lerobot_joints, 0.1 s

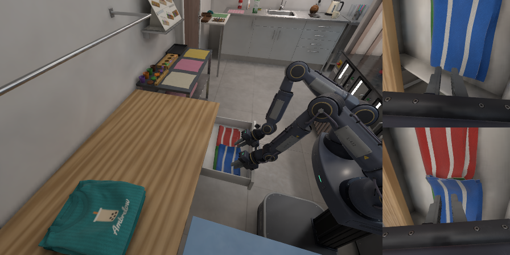R joints 8 65 4 108 18 -35 -125, 549 -157 797, 63 7 -77, -78 0 -63, 17. L joints -44 81 -28 97 34 -20 92, 550 5 797, 63 0 -77, -77 0 -63, 17. Torso joints 584. Base. Camera 623 625 1650, 21 -69 -69, -96 -29 0
{"right_j1.pos": 8.2, "right_j2.pos": 64.7, "right_j3.pos": 4.2, "right_j4.pos": 107.7, "right_j5.pos": 18.4, "right_j6.pos": -35.1, "right_j7.pos": -125.4, "right_grip.pos": 16, "left_j1.pos": -43.7, "left_j2.pos": 80.7, "left_j3.pos": -28.4, "left_j4.pos": 97.4, "left_j5.pos": 34.4, "left_j6.pos": -19.8, "left_j7.pos": 91.7, "left_grip.pos": 16, "t1.pos": 583.8, "forward.pos": 0.0, "left.pos": 0.0, "turn_left.pos": 0.0}

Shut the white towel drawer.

{"right_j1.pos": 8.7, "right_j2.pos": 63.5, "right_j3.pos": 4.8, "right_j4.pos": 110.1, "right_j5.pos": 17.2, "right_j6.pos": -37.2, "right_j7.pos": -124.6, "right_grip.pos": 16, "left_j1.pos": -44.8, "left_j2.pos": 79.6, "left_j3.pos": -28.2, "left_j4.pos": 99.8, "left_j5.pos": 34.6, "left_j6.pos": -21.7, "left_j7.pos": 91.9, "left_grip.pos": 16, "t1.pos": 583.9, "forward.pos": 0.0, "left.pos": 0.2, "turn_left.pos": 0.0}
